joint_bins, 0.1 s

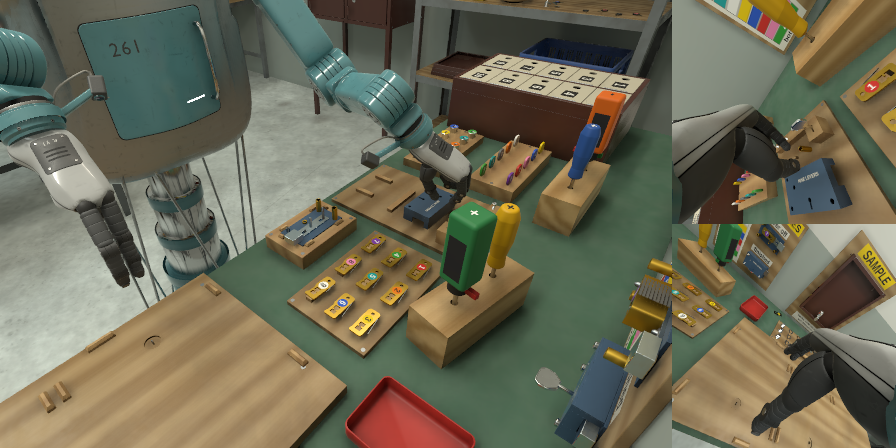R joints 29 36 -27 135 25 -104 44, 424 -209 1005, 0 0 -100, 100 0 0, 96, tips 15 -12 123, 21 106 124, 4 106 125. L joints 32 20 -27 90 -9 -92 36, 533 310 880, -14 31 -94, -92 -39 1, 9, tips 15 -30 125, 15 -64 126, 6 -44 74. Torso joints 364. Base. Camera 884 -252 1317, -60 51 -61, 67 75 -3

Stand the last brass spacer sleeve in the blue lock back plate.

128 128 128 128 128 128 128 255 128 128 128 128 128 128 128 128 128 129 127 128 122 128 133 129 23 128 128 128 128 128 128 128 128 128 128 128 128 128
